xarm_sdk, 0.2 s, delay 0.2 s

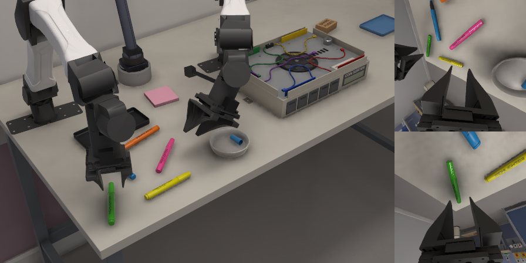R 476 -268 64, 26 -8 -96, 33 94 1, 40. L 429 -41 91, 9 -56 -82, 8 83 -56, 34. Camera 1299 -520 822, -70 39 -60, 50 86 -2
right.set_servo_cartesian([476.5, -267.7, 64.0, 179.5, 15.9, 160.4])
right.set_gripper_position(450)
left.set_servo_cartesian([428.6, -40.7, 90.7, -145.7, 6.9, 179.4])
left.set_gripper_position(391)

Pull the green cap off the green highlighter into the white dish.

right.set_servo_cartesian([479.5, -274.6, 47.8, 180.3, 14.3, 157.8])
left.set_servo_cartesian([424.0, -54.5, 92.6, -142.9, 5.6, 177.5])
